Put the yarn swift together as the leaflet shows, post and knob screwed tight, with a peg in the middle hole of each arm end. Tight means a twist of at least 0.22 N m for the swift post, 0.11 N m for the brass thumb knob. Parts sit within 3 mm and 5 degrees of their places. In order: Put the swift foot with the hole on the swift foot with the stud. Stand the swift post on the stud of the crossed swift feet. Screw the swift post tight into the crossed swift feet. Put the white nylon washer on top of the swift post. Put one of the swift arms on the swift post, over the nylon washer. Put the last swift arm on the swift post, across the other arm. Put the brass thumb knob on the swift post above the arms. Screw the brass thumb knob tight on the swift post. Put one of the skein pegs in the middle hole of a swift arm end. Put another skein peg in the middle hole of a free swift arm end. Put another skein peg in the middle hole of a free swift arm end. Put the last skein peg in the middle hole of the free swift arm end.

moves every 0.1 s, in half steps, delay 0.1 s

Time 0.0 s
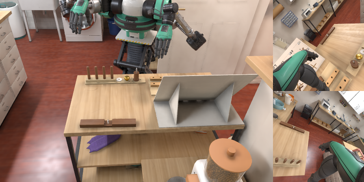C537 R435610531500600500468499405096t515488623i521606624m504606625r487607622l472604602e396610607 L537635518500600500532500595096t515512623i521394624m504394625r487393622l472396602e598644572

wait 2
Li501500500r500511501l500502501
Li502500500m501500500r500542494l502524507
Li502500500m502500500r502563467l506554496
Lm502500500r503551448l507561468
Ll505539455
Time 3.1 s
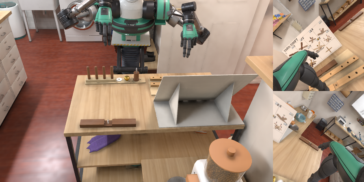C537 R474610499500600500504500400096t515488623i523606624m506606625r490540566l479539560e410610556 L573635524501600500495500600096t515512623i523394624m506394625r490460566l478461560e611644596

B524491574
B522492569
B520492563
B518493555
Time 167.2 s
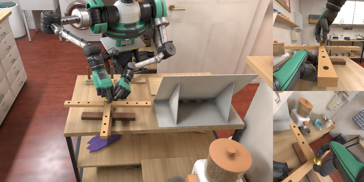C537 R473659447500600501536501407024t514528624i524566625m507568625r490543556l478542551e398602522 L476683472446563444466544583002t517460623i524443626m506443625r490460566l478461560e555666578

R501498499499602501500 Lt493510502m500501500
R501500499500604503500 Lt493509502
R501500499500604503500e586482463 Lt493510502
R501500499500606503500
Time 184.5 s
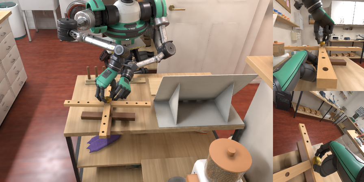C537 R473659447501600499420500440024t514527624i524566625m505567625r490542556l478541551e419607512 L476682472446563444466544583004t516463624i524443626m506443625r490460566l478461560e555665578

R501500499501566504500t504518495i499492498
R503498500501526501500
hold
R501500499500500500500
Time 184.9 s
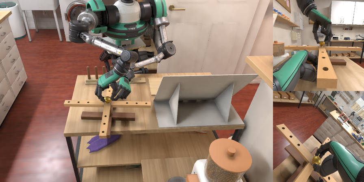C537 R473659446500600500403500476024t515528624i524566625m505567625r490543556l478542551e433608509 L476682472446563444466544583004t516462624i524443626m506443625r490460566l478461560e555665578

Rt502514496i499493498m500492497
R503500497500496500500t501505499i500497499m500497499
R503500497500488500500t500499500i500501500m500501500
R501500499500454500500i500501500m500501500
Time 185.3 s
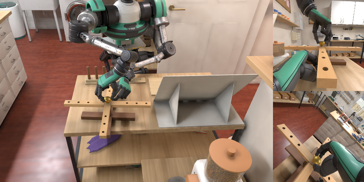C537 R473659446500600500404500473025t515527624i524567625m505568625r490543556l478542551e433608509 L476682472446563444466544583004t516462624i524443626m506443625r490460566l478461560e555665578

R501500499501414499500t500498500i500502500m500501500
R500500500501394499500t500498500i500502500m500501500e404490522
R499502501501392499500t500494500i500505500m500504500r500499501l500500501 Lt492512502
R499502501501392499500t500494500i500505500m501506499r500498504l500499504
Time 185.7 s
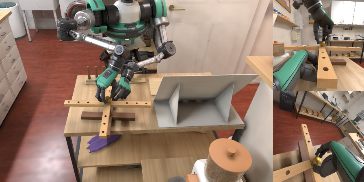C537 R473659446500600500438500421030t515525624i524569625m505570625r490543556l478542551e419606512 L476682472446563444466544583004t516463624i524443626m506443625r490460566l478461560e555665578

R499502501501392499500i500504500m501504500l500499503
R499500501500390497500r500499507l501498505e422512541
R499500501500392497500i500501500r500499505l501500503
R497500500500398497500r500500504l500500503
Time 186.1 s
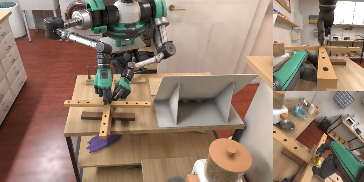C537 R473660447499600500525501403040t515519624i524574625m506575625r490541563l478540556e398609521 L476682472446563444466544583004t516462624i524443626m506443625r490460566l478461560e555665578

R497500497501406496500r500500502l500500502
R497500497501410496500r500500502e494508503
R496500496500412497500
R497500497501412499500l501500501 Lt493512502
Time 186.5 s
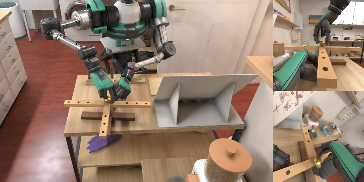C537 R472659447499600500576500435040t515519624i524574625m506575625r490540565l478540558e395611523 L476682472446563444466544583004t516462624i524443626m506443625r490460566l478461560e555665578

R497500497503406497500r500500501
R500500497503400497500
R500502497501398499500l500499501e593504456
R500502497501400499500
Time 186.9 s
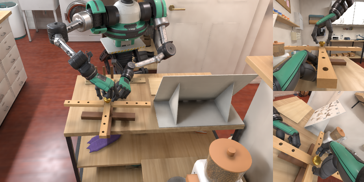C537 R472660447499600500599501511040t515519624i524574625m506575625r490540566l479540559e410614514 L476682472446563444466544583004t516462624i524443626m506443625r490460566l478461560e555665578

R501500499501430499500
R501504501503470500500 Lt493512502
hold
hold
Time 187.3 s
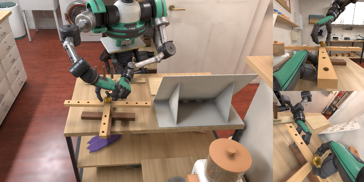C537 R472660447501600500591499541040t515519624i524574625m506575625r490540566l479539560e422614510 L476682472446563444466544583004t516463625i524443626m506443625r490460566l478461560e555665578

R499500499499502501500i500499500m500499500
R500500497500504500500t500506500i500495500m500495500
R499502499501508501500t500509500m500495500
R499502499501510501500t500504500i500496500m500495500 Lt493513501
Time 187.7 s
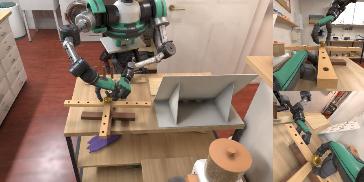C537 R472659447500600500592500539035t515522624i524572625m506572625r490540566l479539560e422614511 L476682472446563444466544583004t516462625i524443626m506443625r490460566l478461560e555665578

R499500499500514500500t500503500i500496500m500495500
R500500497500522500500t500497500i500496500m500495500
R501502499499554501500t501506499m500496499r500500499
R500502500499588501500t502521494i498492497m499490495r500500497l500501498e402490539
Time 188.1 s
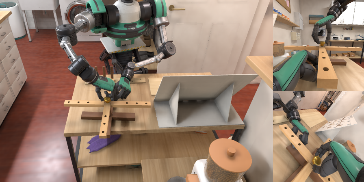C537 R472660447499600500597501524028t515524624i524567625m506567626r490540566l479539560e417614512 L476682472446563444466544583005t516463624i524443626m506443625r490460566l478461560e555665578

R499500501500600500500t504534487i498485495m499485493l501500497
R499500501499598499500t504531488r500500497l501501497
R501498501499594499500i498484495m500484494r500500497l501501497
R503498500499590499500t503528490r500500497
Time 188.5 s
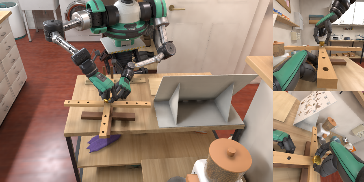C537 R472660447499600500589501454023t515529623i524566625m506566625r490540563l479540557e399612520 L476682472446563444466544583005t516463624i524443626m506443625r490460566l478461560e555665578

R503498500500590500500t503526491i497486496m500486495r500500497l500500498e486482512
R503498500499592501500t503522493i498489497m500489496r500500497l500500498 Lt492512502
R504498499499594501500t503518495i498491498m500491497l500500498
R504498499499600501500t502515496i499493498m500492497r500501497l500501498
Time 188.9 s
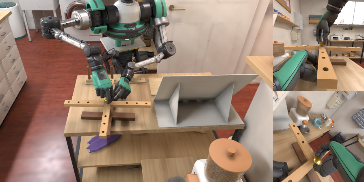C537 R472660447500600501540500408023t514528624i524566625m506566625r490540559l479540554e395609523 L476682472446563444466544583005t516463624i524443626m506443625r490460566l478461560e555665578

R504498499500604503500t502513497i499494499m500493498l500501498e559482465
R506498497500606503500t502511497m500494498
R504498496499606504500r499501499l500501499
R503498497499606504500i499494498m500493497e598490461
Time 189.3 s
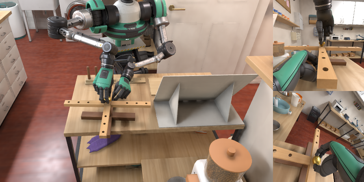C537 R473660447501600500455501411024t514527624i524566625m506567625r490541557l478541551e411606515 L476682472446563444466544583005t516463624i524443626m506443625r490460566l478461560e555665578

R503498497500608503500r500501499
R504498496500608503500t503513497i499493498r500501499
R503496497500596503500t504516496m500492497e597508483
R504496499500558503500t504518495i499492498m500490497
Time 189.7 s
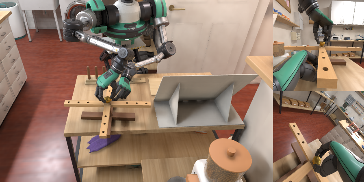C537 R473660446501600500408501460024t513527624i524566625m506567625r490542556l478542551e426607510 L476682472446563444466544583004t516463624i524443626m506443625r490460566l478461560e555665578

Ri498491497r500501500
R501498499t504517495m500490496
Rt504515496 Lt493512502
Rt503511497i499494498m500493497
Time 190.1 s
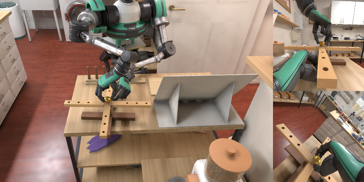C537 R473660446500600500403500475024t514528624i524566625m506567625r490543556l478542551e434607509 L476682472446563444466544583004t516463624i524443626m506443625r490460566l478461560e555665578

R501496499500496500500t500503500i500498500m500498500
R500496497500482500500t500499500i500501500m500501500
R500498497500446500500i500501500m500501500
R501500499501410499500t500499500i500502500m500502500e415488516
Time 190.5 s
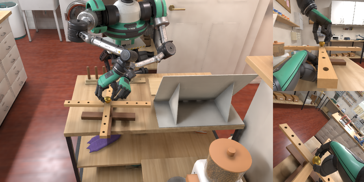C537 R473659446500600500406500465027t514526624i524568625m506569626r490543556l478542551e432607509 L476682472446563444466544583004t516463624i524443626m506443625r490460566l478461560e555665578

R500500500501394499500t500498500i500503500m500502500
R499500501501392499500t500494500i500506500m500506500r500499502l500499501
R499500501500392497500t500493500m500506499r500498503l500498503e402504539
R499502501500390497500t501495500m500504499r500498507l501498506
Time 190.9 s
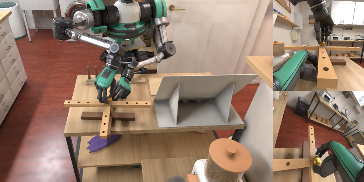C537 R473659447500600501459500409035t514522624i524572625m506573626r490543557l478541552e413606514 L476682472446563444466544583004t516463624i524443626m506443625r490460566l478461560e555665578

R499502501501390499500r500500504l500499504
R496502501501394499500i500501500m500499500r500499503l500500502
R497500500500400497500r500500502l500500502e462508525
R496502499501406496500
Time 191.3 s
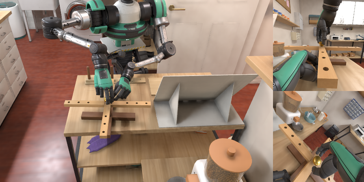C537 R473659447499600500538501407041t515519624i524575625m506575625r490541562l478540556e398609522 L476682472446563444466544583004t516463624i524443626m506443625r490460566l478461560e555665578

R497500497501410496500r500500502
R497502497500412497500r500500502l501500501
R499500496501410499500
R497502497503402497500r500499501l500500501
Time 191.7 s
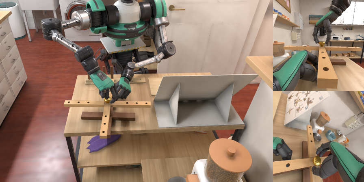C537 R472659447499600499587501452041t515519624i524575625m506575625r490541565l479540558e396611522 L476682472446563444466544583004t516463624i524443626m506443625r490460566l478461560e555665578

R499502499503396497500r500499501l500499501
R499502499501396499500
R500502497501406499500
R501502499501442499500
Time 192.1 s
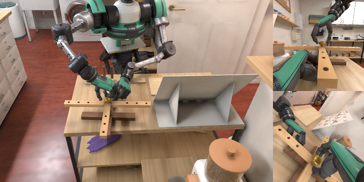C537 R472659447500600499597500525041t515519624i524575625m506575625r490540566l479539560e412614514 L476682472446563444466544583004t516463624i524443626m506443625r490460566l478461560e555665578

hold
hold
R497500500501500501500
hold
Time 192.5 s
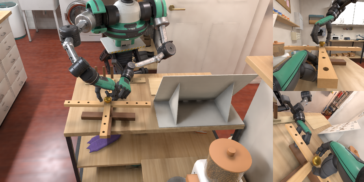C537 R472659447501600500591500541041t515519624i524575625m506575625r490540566l479539560e422615510 L476682472446563444466544583004t516463624i524443626m506443625r490460566l478461560e555665578

hold
R501502499500502500500t500503500i500498500m500497500
R500502497500504500500t500505500i500492500m500495500
R500502497500506500500i500490500
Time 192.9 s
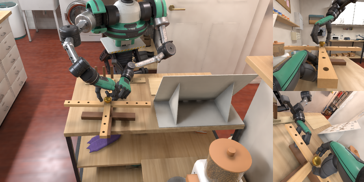C537 R472660447500600500592500540038t515520624i524574625m506573625r490540566l479539560e422615510 L476682472446563444466544583004t516463624i524443626m506443625r490460566l478461560e555665578

R501502499500510500500t500504500i500496500m500495500
R500502500501514501500t500504500i500497500m500495500
R499500499500522500500t500504500i500501500
R499500499499554501500t500504500m501500500
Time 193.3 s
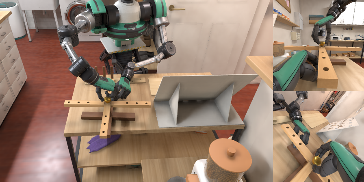C537 R472660447500600500596500529027t515525624i524567625m506567626r490540566l479539560e417615512 L476682472446563444466544583004t516463624i524443626m506443625r490460566l478461560e555665578

R499500499499588501500t501513497i499494499m500494498r500500499l500501499e402492541
R499500501500600500500t503525492i498486496m500488495r500500497l501500497
R501500501500598500500t504527490i498484495m499485494
R503500500499594499500t504523492i498486496m499487495r500500497l501501497
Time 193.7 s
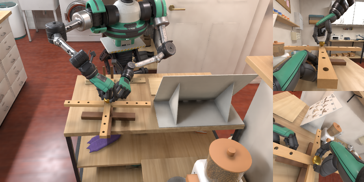C537 R472660447499600500595501470024t514528624i524567625m506567625r490540564l479539558e403614518 L476682472446563444466544583004t516463624i524443626m506443625r490460566l478461560e555665578

R503498500499590499500t504522493i498486496r500500497l501500497
R503498500500590500500t504520494i498488497m500489496r500500497l500500498e487480510
R503498500499592501500t503518495i498489497m500490497r500500497l500500498
R503498500499594501500t503516496i498491498m500491498r500500497l500500498
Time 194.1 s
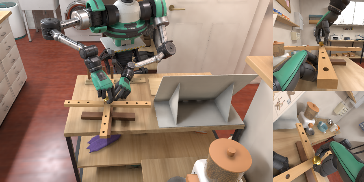C537 R472660447500600501555501417024t514527624i524566625m506566625r491540561l479539555e395611523 L476682472446563444466544583005t516463624i524443626m506443625r490460566l478461560e555665578

R504498499499598501500t503513497i499492498m500492498l500501498
R504500499500604503500t503511497i499492498m500493497r500501498l500501498
R504500499500606503500t503510498i499493499m500494498e571484460
R504498499499606504500t502508498i499494499m500495498l500501499
